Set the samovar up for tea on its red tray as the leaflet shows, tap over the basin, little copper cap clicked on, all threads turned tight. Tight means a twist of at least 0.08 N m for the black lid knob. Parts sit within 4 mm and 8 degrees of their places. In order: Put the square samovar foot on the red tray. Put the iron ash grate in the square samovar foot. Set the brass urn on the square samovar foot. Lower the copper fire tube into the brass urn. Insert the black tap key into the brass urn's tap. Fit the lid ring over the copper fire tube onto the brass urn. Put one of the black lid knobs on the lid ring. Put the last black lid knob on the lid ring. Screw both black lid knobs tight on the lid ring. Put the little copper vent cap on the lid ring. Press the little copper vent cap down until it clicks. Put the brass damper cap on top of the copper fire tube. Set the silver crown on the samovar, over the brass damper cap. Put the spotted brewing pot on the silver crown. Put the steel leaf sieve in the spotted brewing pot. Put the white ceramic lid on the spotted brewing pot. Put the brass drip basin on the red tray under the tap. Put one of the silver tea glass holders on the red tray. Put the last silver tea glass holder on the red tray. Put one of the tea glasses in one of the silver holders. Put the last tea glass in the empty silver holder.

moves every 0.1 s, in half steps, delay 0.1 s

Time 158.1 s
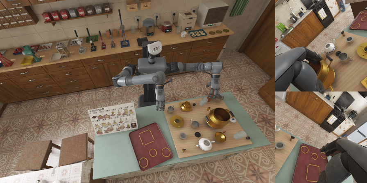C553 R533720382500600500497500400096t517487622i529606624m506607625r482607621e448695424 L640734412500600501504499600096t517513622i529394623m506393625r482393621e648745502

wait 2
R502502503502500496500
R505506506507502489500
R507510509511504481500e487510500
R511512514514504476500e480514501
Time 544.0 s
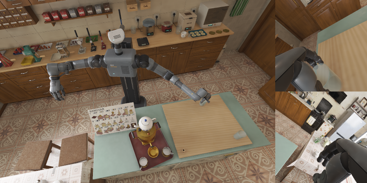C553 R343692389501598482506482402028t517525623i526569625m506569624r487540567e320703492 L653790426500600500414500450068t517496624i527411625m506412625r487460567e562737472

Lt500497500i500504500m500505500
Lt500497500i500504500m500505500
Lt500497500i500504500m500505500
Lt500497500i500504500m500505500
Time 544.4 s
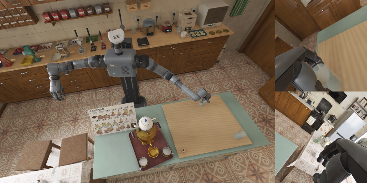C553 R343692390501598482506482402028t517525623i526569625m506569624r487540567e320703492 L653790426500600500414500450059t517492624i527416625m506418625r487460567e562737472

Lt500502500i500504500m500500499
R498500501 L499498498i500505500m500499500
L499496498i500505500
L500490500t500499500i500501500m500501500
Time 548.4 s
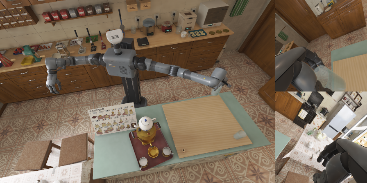C553 R327692409498598482490482402028t517525623i526569625m506569624r487540567e320703510 L643706400501600500417501445054t517492624i526422624m506420625r487458557e568699448

B499500430
L497498500 B499500425
L497498500 B499500422
B498500419
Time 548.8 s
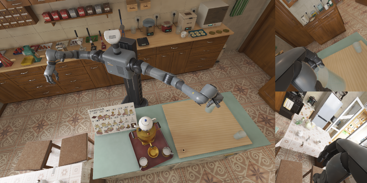C553 R309692437495598483470482406028t517525623i526569625m506569624r487540567e324703537 L616706361501600500407501464054t517492624i526422624m506420625r487458557e554699425

R498500501 B498500418
B499500418
B499500419
B498500421
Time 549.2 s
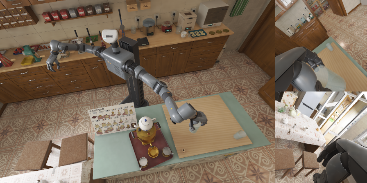C553 R297692475491598484448482417028t517525623i526569625m506569624r487540567e336703567 L577706326501600500401501487054t517492624i526422624m506420625r487458557e532699403

B498500425
B499500430
B499500436
B499500442
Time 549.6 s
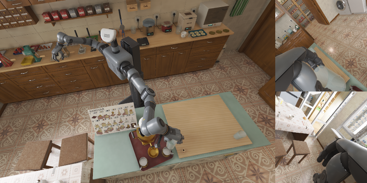C553 R295692510487598487431482430028t517525623i526569625m506569624r487540567e354703592 L534706303501600500400501510054t517492624i526422624m506420625r487458557e507699388

B499500450
R502498499 L503500500 B500500458
L504500502 B500500467
R500500497 Lt499488500r500499500 B499500476
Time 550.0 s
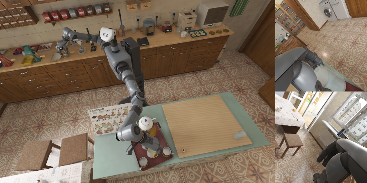C553 R297692532486598489421482441028t517525623i526569625m506569624r487540567e369703606 L504706293501600500403501524054t517492624i526422624m506420625r487458557e488699381

L503500500 B499500486
R502498499 L506500501
hold
Lt501487499i500505500
